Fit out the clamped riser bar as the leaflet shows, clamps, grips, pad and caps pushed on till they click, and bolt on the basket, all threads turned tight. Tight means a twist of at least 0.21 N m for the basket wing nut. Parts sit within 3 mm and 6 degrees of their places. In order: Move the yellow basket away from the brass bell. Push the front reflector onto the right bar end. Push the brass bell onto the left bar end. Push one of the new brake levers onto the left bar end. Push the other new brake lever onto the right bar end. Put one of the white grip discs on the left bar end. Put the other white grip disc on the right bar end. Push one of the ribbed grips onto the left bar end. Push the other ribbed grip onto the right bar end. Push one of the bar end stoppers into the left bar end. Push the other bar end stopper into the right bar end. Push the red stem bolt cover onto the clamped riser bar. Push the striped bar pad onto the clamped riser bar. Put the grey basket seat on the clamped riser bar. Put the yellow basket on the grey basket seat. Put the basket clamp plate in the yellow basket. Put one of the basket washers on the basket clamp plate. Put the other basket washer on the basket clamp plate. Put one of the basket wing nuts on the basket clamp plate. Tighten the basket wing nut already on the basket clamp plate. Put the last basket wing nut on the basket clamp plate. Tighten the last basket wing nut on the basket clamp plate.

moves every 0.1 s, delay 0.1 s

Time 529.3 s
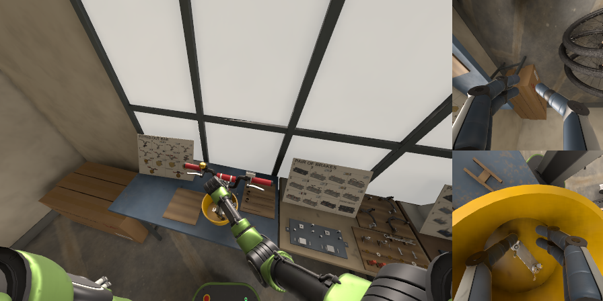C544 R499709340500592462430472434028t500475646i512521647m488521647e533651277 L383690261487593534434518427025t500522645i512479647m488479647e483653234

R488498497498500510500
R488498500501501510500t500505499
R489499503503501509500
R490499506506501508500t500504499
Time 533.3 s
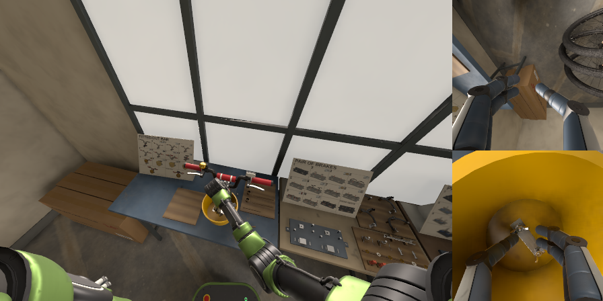C544 R496710346493597479432480430027t500477646i512521647m488521647e535653274 L383690262487593534434518427025t500522645i512479647m488479647e483653234

hold
Rt500498500
Rt500499500
R503500499500500499500
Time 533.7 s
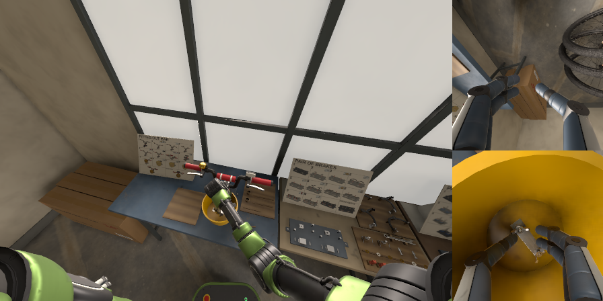C544 R496710346494598479432480429029t500475646i512521647m488521647e535653274 L383690262487593534434518427025t500522645i512479647m488479647e483653234

R506500498499500497500t500501500
R508500497498500495500
R508500495497500494500t500501500
R507500495497500495500
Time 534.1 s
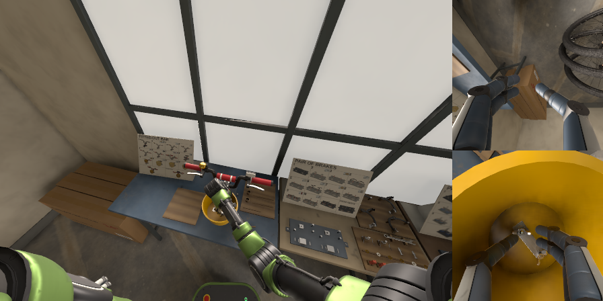C544 R498710346497597478431482430027t500476646i512521647m488521647e535653274 L383690262487593534434518427025t500522645i512479647m488479647e483653234

Rt500501500
hold
hold
hold
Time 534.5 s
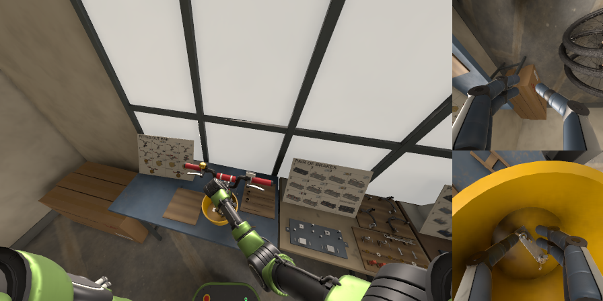C544 R499710345500597475431482430027t500477646i512521647m488521647e535652275 L383690261487593534434518427025t500522645i512479647m488479647e483653234

Rt500501500
R501499498499501499500
R502499496498501498500
R503499494496501498500
